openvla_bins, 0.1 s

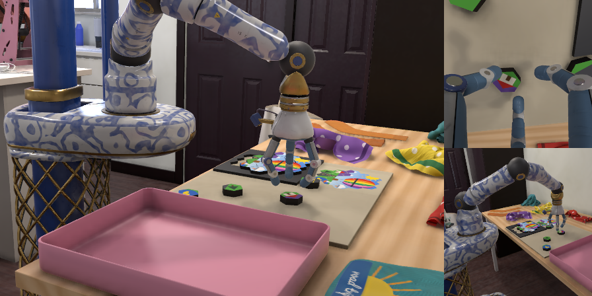R 146 63 1105, -2 97 25, 91 -8 41, 50, tips 0 -33 147, 29 17 146, -29 17 147. Base. Camera 382, 3 -97 -24

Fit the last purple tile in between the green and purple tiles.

129 131 124 128 127 128 90 128 128 128 128 128 128 128 128 128 128 128 128
